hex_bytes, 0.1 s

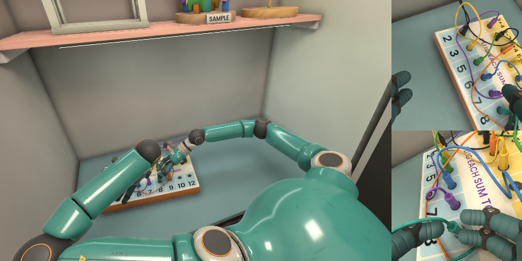R -188 636 657, -74 61 -28, -11 30 95, 14, tips 0 -22 128, 12 12 130, -12 8 129. L -256 541 514, -48 83 30, 23 -21 95, 107, tips 0 63 146, 12 -62 147, -12 -61 147. Base. Camera 716, -2 54 84, 100 4 0

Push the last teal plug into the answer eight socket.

81982D7B0800800800D8C80080080080082E80680083D803800800800800800800254800800800800800800800800800800800800
